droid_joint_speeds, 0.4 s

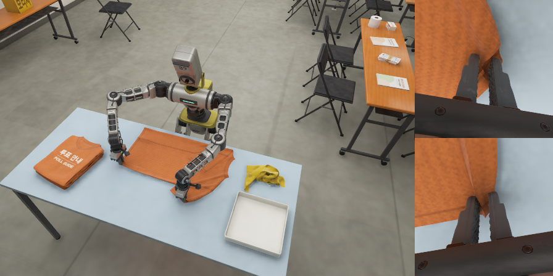R joints 93 53 -111 85 -87 71 -59, 489 -324 15, 1 0 -100, 100 0 1, 13. L joints 82 13 -91 40 86 -82 -63, 605 157 16, 1 0 -100, 100 -1 1, 13. Torso joints 354. Base. Camera 1389 557 1430, -66 -22 -72, -33 95 1

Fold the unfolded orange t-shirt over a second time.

[0.01, 0.04, 0.00, 0.06, -0.01, 0.00, 0.03, 0.94, 0.00, 0.06, 0.00, 0.14, -0.01, -0.01, 0.07, 0.94, 0.000, 0.000, 0.000, 0.000]
